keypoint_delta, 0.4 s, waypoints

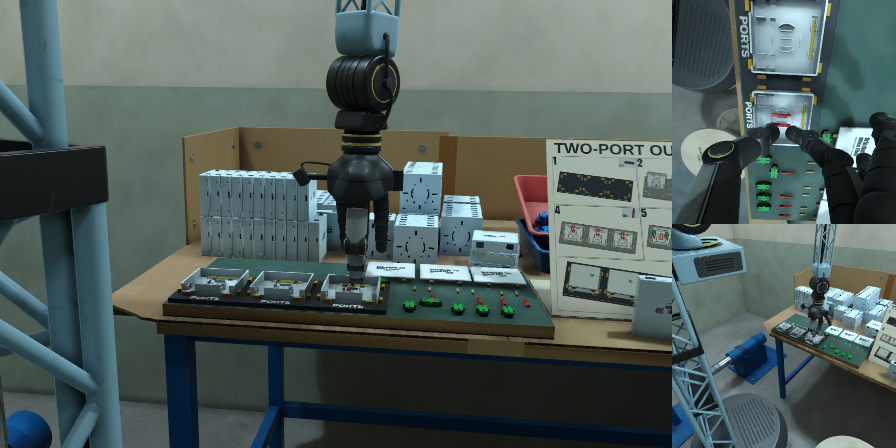R 38 263 910, -1 100 0, 13 0 99, 7, tips 0 -18 176, 30 113 165, 0 12 178, -30 113 165. Base. Camera 339, 0 21 98, 100 -1 0

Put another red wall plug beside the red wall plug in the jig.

R500511502501500506499500493t500502499i500500500m500496498r500500500 B500500500
